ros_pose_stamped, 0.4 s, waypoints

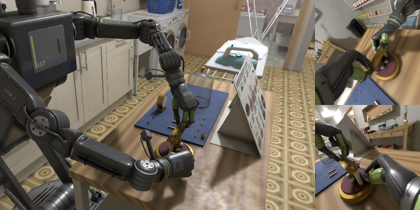R 636 -14 44, -25 80 -54, 88 42 21, 0, tips 18 38 125, 16 57 126, 6 44 75, -10 40 66, -21 39 59. L 601 66 115, 0 2 -100, -87 49 1, 7, tips 16 -36 124, 24 -58 125, 6 -58 125, -10 -42 57, -22 -41 52. Base. Camera 814 -676 596, -34 81 -47, 91 41 6
right_pose: {position: {x: 0.6356, y: -0.0135, z: 0.0442}, orientation: {x: -0.426, y: -0.766, z: -0.331, w: 0.349}}
right_gripper: {position: 0.0000}
right_thumb: {thumb_x: 0.0176, thumb_y: 0.0382, thumb_z: 0.1247}
right_index: {index_x: 0.0161, index_y: 0.0565, index_z: 0.1256}
right_middle: {middle_x: 0.0061, middle_y: 0.0437, middle_z: 0.0748}
right_ring: {ring_x: -0.0098, ring_y: 0.0401, ring_z: 0.0664}
right_little: {little_x: -0.0213, little_y: 0.0393, little_z: 0.0593}
left_pose: {position: {x: 0.6006, y: 0.0663, z: 0.1153}, orientation: {x: -0.504, y: 0.864, z: 0.008, w: 0.005}}
left_gripper: {position: 0.0072}
left_thumb: {thumb_x: 0.0159, thumb_y: -0.0357, thumb_z: 0.1237}
left_index: {index_x: 0.0240, index_y: -0.0575, index_z: 0.1250}
left_middle: {middle_x: 0.0056, middle_y: -0.0583, middle_z: 0.1253}
left_ring: {ring_x: -0.0102, ring_y: -0.0417, ring_z: 0.0567}
left_little: {little_x: -0.0217, little_y: -0.0409, little_z: 0.0516}
base: {forward: 0.0000, left: 0.0000, turn_left: 0.000}

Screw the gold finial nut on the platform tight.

right_pose: {position: {x: 0.6329, y: -0.0138, z: 0.0311}, orientation: {x: -0.429, y: -0.768, z: -0.324, w: 0.347}}
right_gripper: {position: 0.0089}
right_thumb: {thumb_x: -0.0009, thumb_y: 0.0255, thumb_z: 0.1241}
right_index: {index_x: 0.0158, index_y: 0.0567, index_z: 0.1257}
right_middle: {middle_x: 0.0061, middle_y: 0.0437, middle_z: 0.0749}
right_ring: {ring_x: -0.0098, ring_y: 0.0409, ring_z: 0.0660}
right_little: {little_x: -0.0211, little_y: 0.0393, little_z: 0.0593}
left_pose: {position: {x: 0.6020, y: 0.0673, z: 0.1139}, orientation: {x: -0.222, y: 0.975, z: 0.009, w: 0.004}}
left_gripper: {position: 0.0000}
left_thumb: {thumb_x: 0.0151, thumb_y: -0.0440, thumb_z: 0.1215}
left_index: {index_x: 0.0230, index_y: -0.0536, index_z: 0.1240}
left_middle: {middle_x: 0.0056, middle_y: -0.0535, middle_z: 0.1235}
left_ring: {ring_x: -0.0106, ring_y: -0.0420, ring_z: 0.0564}
left_little: {little_x: -0.0217, little_y: -0.0419, little_z: 0.0506}
base: {forward: -0.0001, left: 0.0000, turn_left: 0.000}
